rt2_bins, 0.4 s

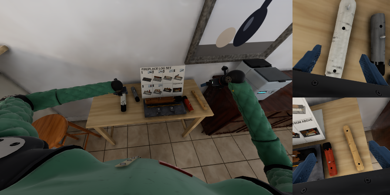R 762 -385 1045, 54 15 -83, 27 -96 0, 110. L 694 330 887, 41 13 -91, 31 -95 1, 81. Base. Head 9 52. Camera 135 13 1605, 60 10 -79, 16 -99 0

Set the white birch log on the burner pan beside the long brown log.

0 128 128 128 128 128 128 0 128 130 121 128 128 128 68 128 128 128 128 128
